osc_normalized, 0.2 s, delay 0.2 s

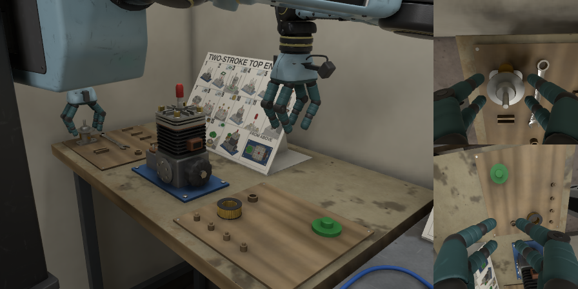R 382 -233 195, 0 1 -100, -94 34 0, 26, tips 19 -20 130, 19 21 131, -19 21 131, -19 -21 131. L 382 463 49, 0 0 -100, 97 -23 0, 59, tips 19 38 131, 19 -38 131, -19 -38 131, -19 38 131. Base. Camera -278 -561 412, 74 57 -34, 61 -79 0

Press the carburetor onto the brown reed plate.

[0.000, 0.000, 0.000, 0.000, 0.000, 0.000, 0.55, 0.000, 0.000, 0.000, 0.000, 0.000, 0.000, 0.000, 0.000, 0.000, 0.000, 0.000, 0.000, 0.000, 0.000, 0.000, 0.000, 0.000, 0.000, 0.14, 0.000, 0.000, 0.000, 0.000, 0.000, 0.000, 0.000, 0.000, 0.000, 0.000, 0.000, 0.000, 0.000, 0.000, 0.000]
